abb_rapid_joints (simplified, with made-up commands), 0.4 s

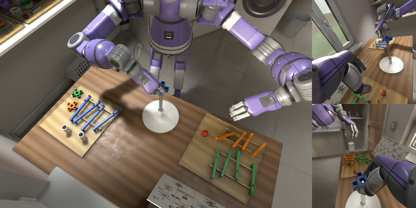R joints 81 42 -56 117 84 -65 37, 413 6 284, -35 40 -85, 77 64 -1, 17, tips 16 24 124, 15 67 125, 7 45 63, -11 43 56. L joints 81 54 -30 72 104 -100 -42, 499 318 320, -16 -20 -97, -47 88 -11, 45, tips 15 -17 124, 21 -77 125, 4 -77 125, -12 -78 122. Torso joints 479. Base. Camera 871 60 918, -51 -8 -86, -15 99 -1
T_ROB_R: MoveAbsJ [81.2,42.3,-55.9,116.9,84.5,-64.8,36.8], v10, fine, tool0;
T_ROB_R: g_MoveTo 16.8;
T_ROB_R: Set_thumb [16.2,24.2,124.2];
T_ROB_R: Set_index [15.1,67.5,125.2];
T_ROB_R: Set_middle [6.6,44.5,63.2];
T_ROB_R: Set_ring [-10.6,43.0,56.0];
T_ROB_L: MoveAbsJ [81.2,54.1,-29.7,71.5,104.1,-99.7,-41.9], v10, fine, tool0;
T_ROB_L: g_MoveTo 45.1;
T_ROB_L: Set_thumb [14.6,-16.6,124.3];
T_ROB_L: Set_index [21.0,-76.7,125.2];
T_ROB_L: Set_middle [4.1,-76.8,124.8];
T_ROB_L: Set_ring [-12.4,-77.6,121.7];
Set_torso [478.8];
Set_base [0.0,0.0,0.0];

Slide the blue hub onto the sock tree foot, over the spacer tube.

T_ROB_R: MoveAbsJ [74.7,42.9,-58.3,115.7,80.0,-59.8,32.7], v150, fine, tool0;
T_ROB_R: g_MoveTo 2.1;
T_ROB_R: Set_thumb [16.4,38.2,120.4];
T_ROB_R: Set_index [17.0,53.9,121.4];
T_ROB_R: Set_middle [6.6,44.6,63.1];
T_ROB_L: g_MoveTo 45.2;
T_ROB_L: Set_thumb [14.7,-16.3,124.3];
T_ROB_L: Set_index [20.9,-76.4,125.2];
T_ROB_L: Set_middle [4.1,-76.9,124.9];
T_ROB_L: Set_ring [-12.4,-77.4,121.6];
Set_base [-0.1,0.1,0.0];
